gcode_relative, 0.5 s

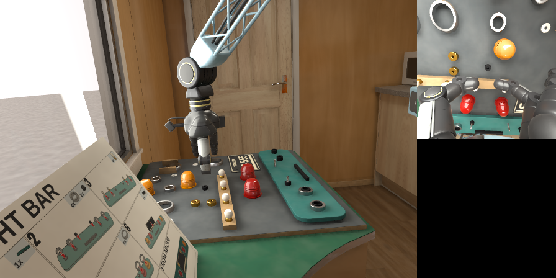R 759 76 78, 0 1 -100, 24 -97 -1, 28, tips 0 -27 158, 30 124 157, 0 24 160, -30 124 158. Base. Camera 550 847 381, 24 -94 -26, -97 -22 -9

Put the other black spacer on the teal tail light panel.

G91 G1 X6.1 Y-0.4 Z-10.8 A0.1 B-0.2 C-1.0 S28.3
